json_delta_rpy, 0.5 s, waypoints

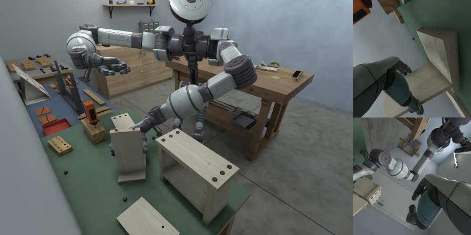R 711 -175 399, 69 73 -1, -73 69 -3, 6, tips 24 39 133, 26 77 135, 9 54 92. L 868 -68 125, 93 36 -4, -36 93 1, 109, tips 22 0 155, 30 -130 154, 5 -129 155. Base. Camera 1363 277 646, -81 -24 -53, -28 96 0

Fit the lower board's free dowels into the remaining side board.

{"right": {"position": {"x": -0.5, "y": -0.4, "z": 0.6}, "thumb": {"thumb_x": 0.1, "thumb_y": -0.4, "thumb_z": 0.3}, "index": {"index_x": 0.2, "index_y": -0.5, "index_z": 0.0}, "middle": {"middle_x": 0.0, "middle_y": -0.1, "middle_z": -0.4}}, "left": {"position": {"x": -59.8, "y": -6.4, "z": 27.6}, "rotation": {"roll": -3.1, "pitch": 3.2, "yaw": 2.0}, "grip": 0.89, "thumb": {"thumb_x": -1.0, "thumb_y": 0.4, "thumb_z": -0.2}, "index": {"index_x": -0.9, "index_y": 2.4, "index_z": 0.8}, "middle": {"middle_x": 0.1, "middle_y": 2.1, "middle_z": 0.7}}, "base": {"forward": 0.0, "left": 0.1, "turn_left": 0.0}}
